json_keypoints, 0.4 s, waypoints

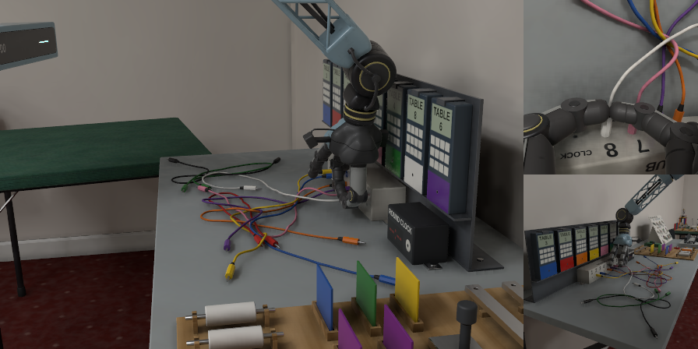R 810 -15 29, -13 25 -96, -25 93 28, 0, tips 0 -13 158, 30 106 171, 0 8 160, -30 106 171. Base. Camera 703 -1194 411, -4 96 -27, 100 4 -3
{"arm": {"points": [825.7, -45.3, 144.5, 812.3, -24.4, 26.7, 807.3, -5.8, 32.2], "thumb": [0.0, -13.2, 158.2], "index": [30.3, 105.9, 170.6], "middle": [0.0, 8.3, 159.9], "ring": [-30.3, 105.6, 170.6]}, "base": [0.0, 0.0, 0.000]}

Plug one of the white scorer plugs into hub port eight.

{"arm": {"points": [821.9, -46.4, 152.1, 811.1, -33.6, 31.8, 801.8, 1.3, 42.2], "thumb": [0.0, -21.2, 157.9], "index": [30.3, 124.5, 157.0], "middle": [0.0, 19.1, 160.1], "ring": [-30.3, 124.2, 157.1]}, "base": [-0.1, 0.0, 0.000]}
